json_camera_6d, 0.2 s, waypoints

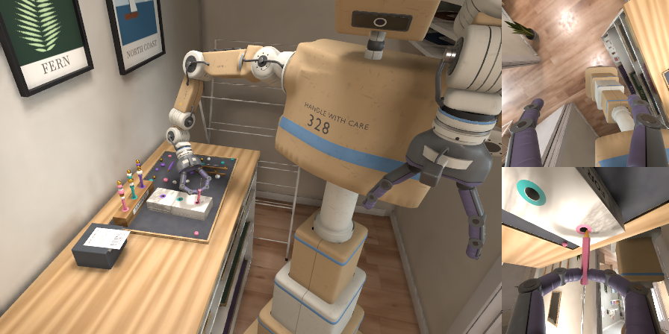R -184 97 1125, 38 91 -17, 84 -27 46, 6, tips 0 -12 130, 0 10 130. L 246 83 458, -4 84 54, -76 -38 53, 126, tips 0 75 146, 0 -74 147. Base. Camera 806, 4 -84 -54
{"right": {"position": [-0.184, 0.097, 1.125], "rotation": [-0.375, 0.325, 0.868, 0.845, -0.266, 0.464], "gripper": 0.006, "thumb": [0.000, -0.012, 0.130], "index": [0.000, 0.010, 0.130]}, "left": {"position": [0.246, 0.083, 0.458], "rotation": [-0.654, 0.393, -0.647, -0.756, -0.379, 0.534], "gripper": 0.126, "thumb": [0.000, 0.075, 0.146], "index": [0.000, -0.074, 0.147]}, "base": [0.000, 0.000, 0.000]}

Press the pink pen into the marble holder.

{"right": {"position": [-0.186, 0.103, 1.133], "rotation": [-0.375, 0.323, 0.869, 0.846, -0.266, 0.463], "gripper": 0.000, "thumb": [0.000, -0.011, 0.129], "index": [0.000, 0.007, 0.129]}, "left": {"position": [0.246, 0.083, 0.458], "rotation": [-0.654, 0.393, -0.646, -0.756, -0.380, 0.534], "gripper": 0.126, "thumb": [0.000, 0.075, 0.146], "index": [0.000, -0.074, 0.147]}, "base": [0.000, 0.000, 0.000]}
